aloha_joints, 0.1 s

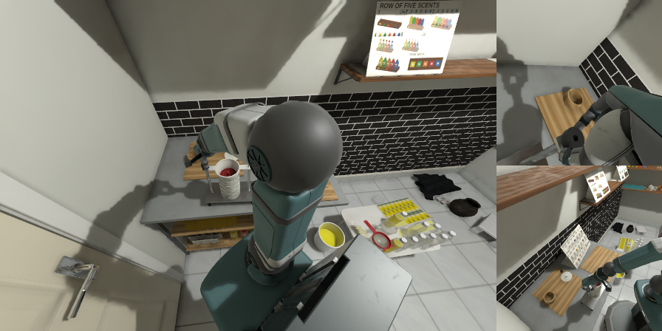R joints 6 -4 133 13 0, 485 -32 1067, 0 0 -100, 99 -11 0, 18, tips 16 24 124, 15 68 125, 7 45 69. Torso joints 649. Base. Head -39 49. Camera 1 123 1598, 51 -42 -75, -63 -77 0
[0.109, -0.064, 2.330, 0.228, -0.002, 0.19, 0.016, 0.024, 0.124, 0.015, 0.068, 0.125, 0.007, 0.045, 0.069, 0.649, 0.000, 0.000, 0.000, -0.688, 0.849]

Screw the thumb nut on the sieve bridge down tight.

[0.110, -0.064, 2.329, 0.230, -0.002, 0.23, 0.010, 0.021, 0.123, 0.021, 0.071, 0.124, 0.006, 0.045, 0.069, 0.649, 0.000, 0.000, 0.000, -0.687, 0.849]
